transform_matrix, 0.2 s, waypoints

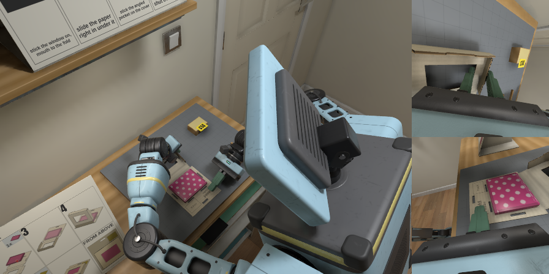R 409 -10 29, 9 86 -51, 100 -10 0, 0. L 607 -30 45, 14 -56 -82, -20 -83 53, 28. Base. Camera 90 478 990, 38 -52 -76, -79 -61 3
right matrix: 0.049 0.995 0.087 0.409 0.508 -0.100 0.855 -0.010 0.860 0.002 -0.511 0.029; gripper: 0.000
left matrix: 0.970 -0.199 0.140 0.607 -0.089 -0.825 -0.558 -0.030 0.227 0.529 -0.818 0.045; gripper: 0.028
base: 0.000 0.000 0.000

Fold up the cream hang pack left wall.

right matrix: 0.058 0.995 0.080 0.409 0.532 -0.099 0.841 -0.012 0.844 -0.006 -0.536 0.017
left matrix: 0.972 -0.204 0.118 0.609 -0.086 -0.771 -0.632 -0.027 0.220 0.604 -0.766 0.044; gripper: 0.026
